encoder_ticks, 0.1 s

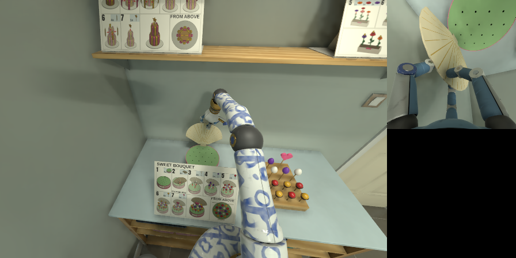R joints -6 54 10 45 1 68 -109, 718 159 1071, 20 20 -96, -51 86 7, 31, tips 0 -34 146, -3 -1 134, -29 18 147. Torso joints 594. Base. Camera 25 162 1628, 76 10 -64, 12 -99 0
1977,2659,2163,2563,2059,2817,805,31,0,-34,146,-3,-1,134,-29,18,147,594,0,0,2048

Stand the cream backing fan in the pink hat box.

1979,2660,2164,2574,2058,2806,804,35,0,-32,146,-10,-6,128,-25,21,147,594,0,0,2048
